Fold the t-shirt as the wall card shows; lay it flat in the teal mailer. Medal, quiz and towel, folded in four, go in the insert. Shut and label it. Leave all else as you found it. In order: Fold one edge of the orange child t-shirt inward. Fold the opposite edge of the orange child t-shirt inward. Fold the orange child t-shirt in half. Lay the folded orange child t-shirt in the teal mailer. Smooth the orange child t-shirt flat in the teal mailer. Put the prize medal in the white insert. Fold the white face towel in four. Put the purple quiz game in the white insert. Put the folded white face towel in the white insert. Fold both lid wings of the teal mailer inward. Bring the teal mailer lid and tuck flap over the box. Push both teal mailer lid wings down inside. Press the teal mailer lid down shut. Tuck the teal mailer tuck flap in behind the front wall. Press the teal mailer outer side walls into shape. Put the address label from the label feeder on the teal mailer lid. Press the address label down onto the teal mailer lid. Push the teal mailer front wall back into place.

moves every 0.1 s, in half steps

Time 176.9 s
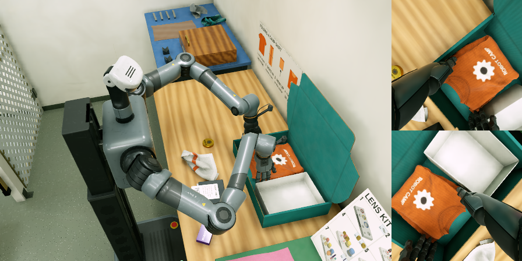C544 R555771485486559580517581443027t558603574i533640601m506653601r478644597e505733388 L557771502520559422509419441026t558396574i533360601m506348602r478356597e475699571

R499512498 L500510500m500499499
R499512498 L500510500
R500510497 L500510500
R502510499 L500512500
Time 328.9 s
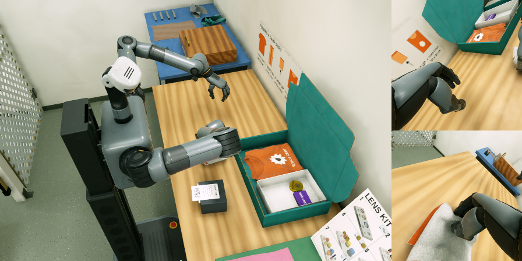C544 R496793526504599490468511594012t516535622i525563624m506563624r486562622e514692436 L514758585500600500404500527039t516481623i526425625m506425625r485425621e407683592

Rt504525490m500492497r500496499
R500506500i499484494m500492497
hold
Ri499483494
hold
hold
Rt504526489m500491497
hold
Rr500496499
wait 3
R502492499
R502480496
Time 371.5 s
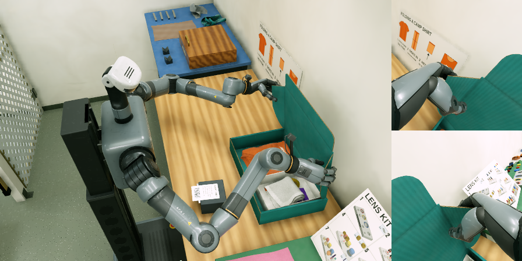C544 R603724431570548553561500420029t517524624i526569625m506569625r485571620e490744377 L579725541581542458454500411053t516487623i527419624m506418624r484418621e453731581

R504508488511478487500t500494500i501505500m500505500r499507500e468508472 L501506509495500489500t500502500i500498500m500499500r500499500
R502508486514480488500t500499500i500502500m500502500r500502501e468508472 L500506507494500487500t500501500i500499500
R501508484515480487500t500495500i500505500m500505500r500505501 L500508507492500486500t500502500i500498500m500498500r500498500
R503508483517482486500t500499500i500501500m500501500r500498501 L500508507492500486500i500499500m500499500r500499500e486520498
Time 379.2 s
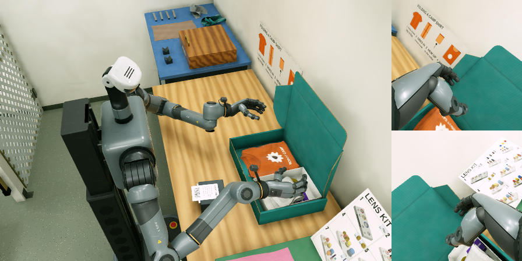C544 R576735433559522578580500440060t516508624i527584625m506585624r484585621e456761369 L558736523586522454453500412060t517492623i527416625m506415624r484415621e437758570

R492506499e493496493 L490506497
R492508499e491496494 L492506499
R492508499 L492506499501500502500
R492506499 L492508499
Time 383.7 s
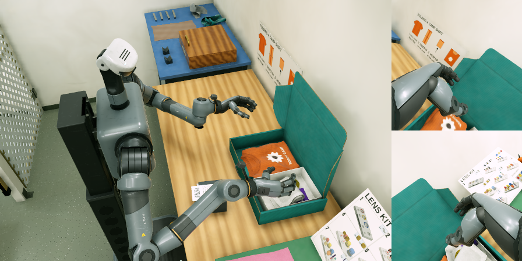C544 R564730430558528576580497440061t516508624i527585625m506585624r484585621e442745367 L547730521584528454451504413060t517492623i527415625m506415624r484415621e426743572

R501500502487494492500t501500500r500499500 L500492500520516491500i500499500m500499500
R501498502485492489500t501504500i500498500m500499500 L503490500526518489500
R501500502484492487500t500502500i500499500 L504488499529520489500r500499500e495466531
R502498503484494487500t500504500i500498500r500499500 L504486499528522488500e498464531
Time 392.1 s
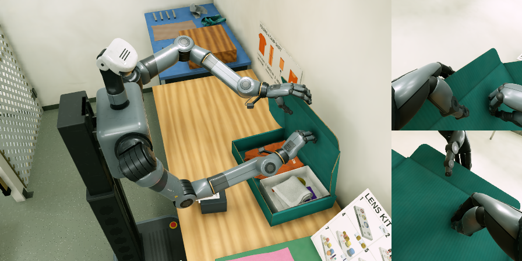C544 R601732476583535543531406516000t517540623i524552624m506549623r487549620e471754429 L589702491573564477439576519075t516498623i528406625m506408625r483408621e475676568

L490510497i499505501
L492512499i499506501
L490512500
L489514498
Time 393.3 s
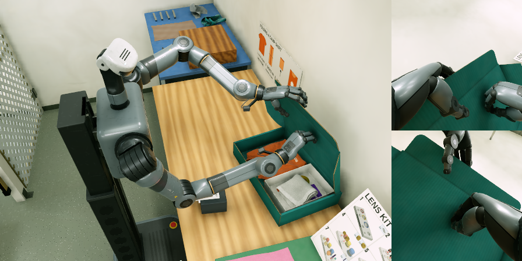C544 R600732476583535544531406516000t517540623i524551624m506549623r487551621e471755429 L586704490573564477439577519073t516498623i527411625m506408625r483408621e474677570

Li500504500
hold
Li500502500
L504504502
R494500495500502503500 L511502505i500501500
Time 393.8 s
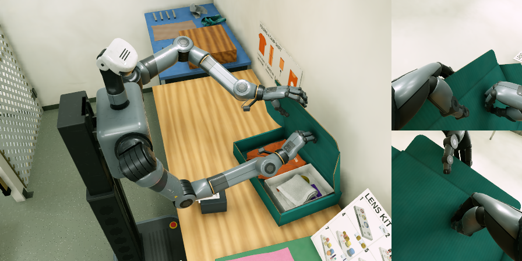C544 R600732476583535544531406516000t517540623i524551624m506549623r487551621e471755429 L586704490573564477439577519073t516498623i527411625m506408625r483408621e474677570

R483502490496502505500 L519496506i500501500
R469506480494504509500t500502500i500499500m500502501r500501500 L529488509
R458508468492504513500t500499500i500502500m500503500r500503500 L538480512i500499500
R451512459491504519500t500494500i501507500m500508500r499507500 L540476511501498502500
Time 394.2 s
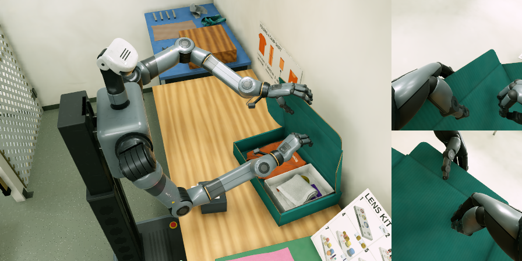C544 R594734471582542540538409518000t516540623i524552625m506552624r487552621e467758419 L592702493573564477439577519073t516498623i527411625m506408625r483408621e476678568

R446520452491504521500t500498500i500503500m500504500r500503500 L537474511i500498500e512486482
R449526448490504524500t500494500i501507500m500507500r499507500e487482367 L530476508501496502500e511478480
R450530447488504528500t500497500i500503500m500503500r500503500e494466370 L526478509502494503500i500499500
R454532449486502529500t500494500i501506500m500506500r499506500e497452377 L516476508502492503500i500499500
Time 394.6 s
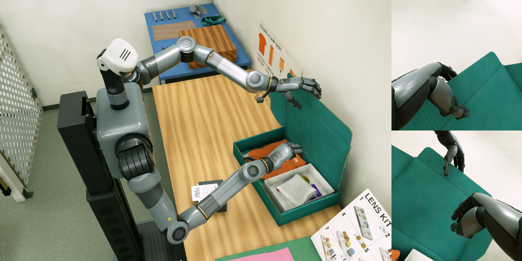C544 R584738461575556534552417523007t516535623i525558625m506558624r486559621e464754390 L598698494572566479437575519074t516498623i528409625m506408625r483408621e478674563

R457534447485502530500t500497500i500503500m500503500r500502500e499444391 L507472510502492506500t500499500i500501500m500502500r500501500
R459532446486504532500t500495500i500505500m500505500r500505500e502438403 L499468508502490506500i500501500
R459532446485506535500t500497500i500502500m500502500r500503500 L493464507503486508500t500497500i500502500r500503500
R461532445485506535500t500495500i500505500m500505500r500505500 L488462511503484510500t500497500r500504500
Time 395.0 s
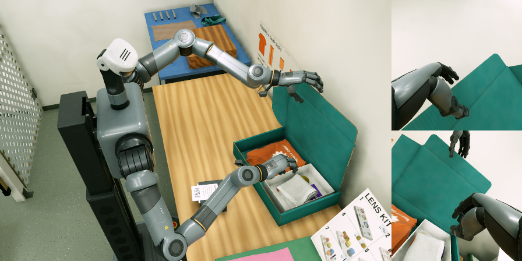C544 R573747448558578524572437529018t516530623i525564625m506564624r486564621e464742369 L599690497570570486432572514071t517497623i528410625m506409625r483409621e477663560

R465534447485504535500t501497500i500503500m500503500r500502500 L485462513502482513500t501489500i500506500m500503499r501506500
R469536453485504535500t501497500i500503500m500503500r500503500 L483464514502480513500t500496500i500504500m500504500r500504500
R473538458487504534500 L482466516502478513500t500495500i500505500m500505500r500505500
R479542463489502530500 L475472520502474516500t500497500i500505500m500505500r500505500e473428465
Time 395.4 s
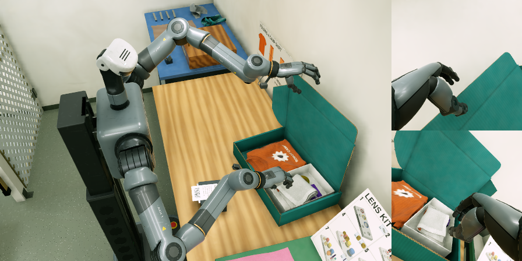C544 R565756437537592514586461532025t517526623i525567625m506567624r486568621e464729358 L596682500565576496424565504060t517490623i527415625m506413625r484415621e473648555

R484544470490500527500 L469474525502472516500t500496500i500505500m500505500r500505500
R485544476492500523500 L462476527500472514500t500496500i500505500m500505500r500505500
R490540483494500519500 L462482527500472514500t500496500i500505500m500505500r500505500
R495530489495500513500 L472490522501478512500t500496500i500505500m500505500r500505500
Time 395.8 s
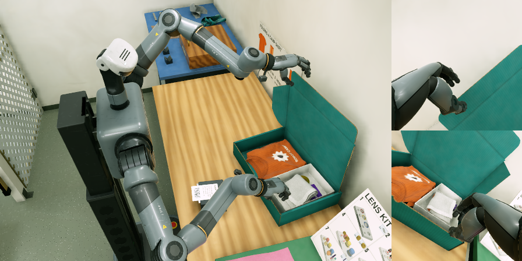C544 R562766432520598508592479534025t517526623i525568625m506568624r486568621e466723355 L588678506555583509418556488049t517486623i526421625m506420625r485422621e467636550

R498520494496500508500 L482494513500486507500t500496500m500505500
R499510498 L492498506499492506500t500495500i500503500m500502500
Lt501487498i499508499m500503499
Lt499500500i500501500m500501500
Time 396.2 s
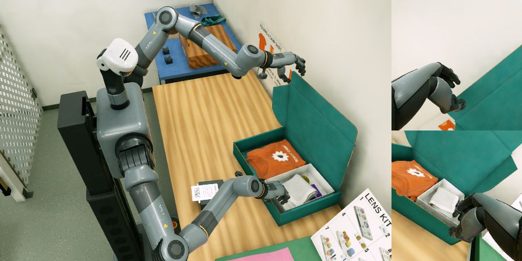C544 R561769431516598506592483534025t517526623i525568625m506568624r486568621e467723355 L585677508551585512417552482036t517478623i526427624m506424624r485425621e465634549

Lt499503500i500498500
Rr500499500
R500502503500500503500t500503500i500498500
R499506506498500504500t500500501i500499500m500499500r500499500
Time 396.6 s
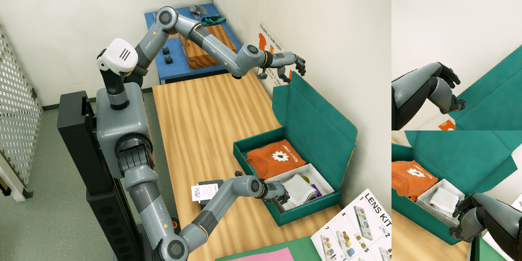C544 R561769431516599506592483534025t517526623i525568625m506568624r486568621e467723355 L585677508551585512417552482039t516481623i526425625m506425624r485425621e465634549

R499510506498500504500t500502500i500498500r500498500
R499510506498500504500t500510498i500494499m500497500
R499508506500500503500t500501500i500499500m500501501r500499500
R497508507500500503500t500506499i500497499m500499500
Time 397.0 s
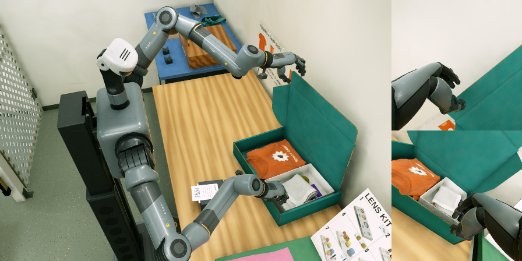C544 R561771433513599505593486535016t517532623i525563624m506566624r486566621e468724357 L585677508551585512417552482040t516481623i526425625m506425624r485425621e465634549

R496510505498500504500t500496501i500501500m500501500r500499500
R500510503i500502501m500498500
R500512500500502503500t500497501i500502501
R500512500
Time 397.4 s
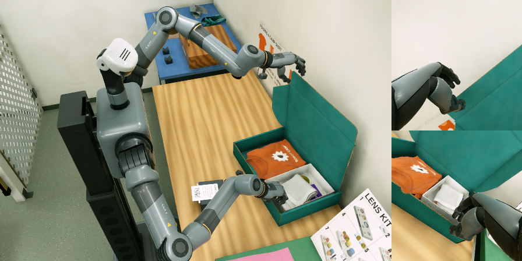C544 R560773433510599504593489534020t517529623i525565625m506565625r486565621e469725358 L585677508551585512417552482040t516481623i526425625m506425624r485425621e465634549

R500510503500500503500
R500510503
R500510500i500499500r500499500
R500512500498500501500
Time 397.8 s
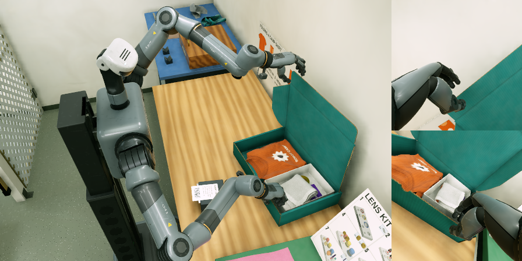C544 R560776433509600504593490534019t517529624i525565625m506565625r486565621e469726358 L585677508551585512417552482040t516481623i526425625m506425624r485425621e465634549

R500512500
R500510500
R498510501e502498499
R498510501
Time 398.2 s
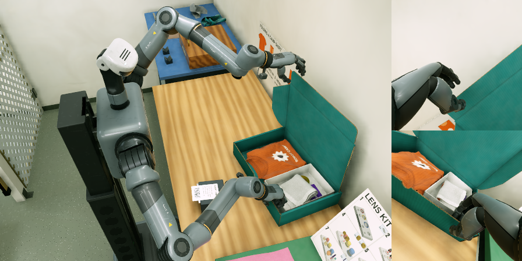C544 R560778434509600503594491534019t517529624i525564625m506565625r486564621e470726359 L585677508551585512417552482040t516481623i526425625m506425624r485425621e465634549

R499508498 L498498501
R499506498501500502500
hold
hold
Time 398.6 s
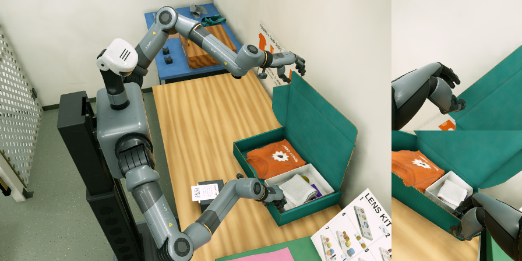C544 R560780433508600503594491534019t517529624i525564625m506565625r486564621e470726359 L585677508551585512417552482040t516481623i526425625m506425624r485425621e465634549

Rt500501500i500498500m500499500r500499500
Rt500505500i500495500m500495500r500495500
hold
Rt500503499i500498499m500499499
Rt500501500i500499500m500499500
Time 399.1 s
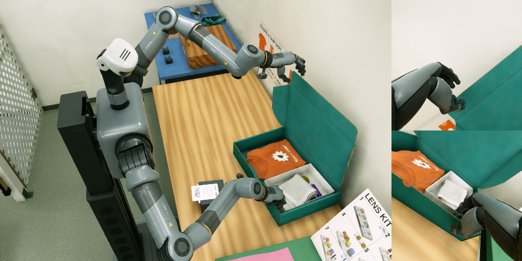C544 R560780433508600503594491534010t517534624i525559625m506560624r486559621e470726359 L585677508551585512417552482040t516481623i526425625m506425624r485425621e465634549

Rt500504500i500495500m500496500r500495500
Ri500496500
Rt500505500i499494500m500495500r500495500 L500500500
Rt500504500i500499500m500495500r500501500
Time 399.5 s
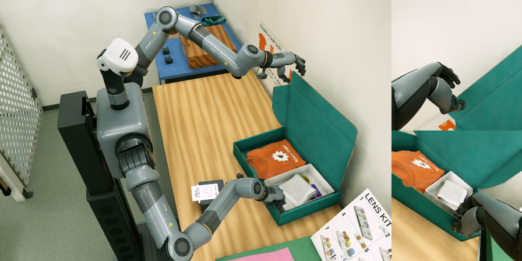C544 R560779433508600503594491534003t517538624i524556625m506557625r487556621e470726359 L585677508551585512417552482040t516481623i526425625m506425624r485425621e465634549

Rt500504500m500495500
Rt500504498i500496498m500499499r500498499
Rt501510496i499491497m500498498r500498499
R500500500t502516494i499488496m500495497r500497499
Rt502517493
Ri499489496
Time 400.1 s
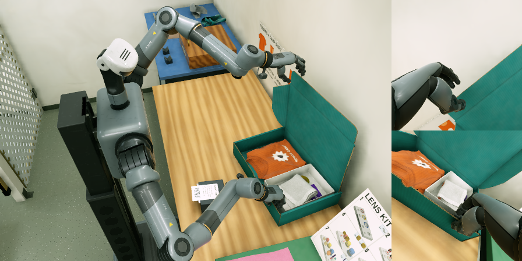C544 R560780433508600503594491534000t517540623i524554625m506555624r487556621e470726359 L585677508551585512417552482040t516481623i526425625m506425624r485425621e465634549

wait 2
Rt502516494
R496498498
R492498499500502500500
R489500498
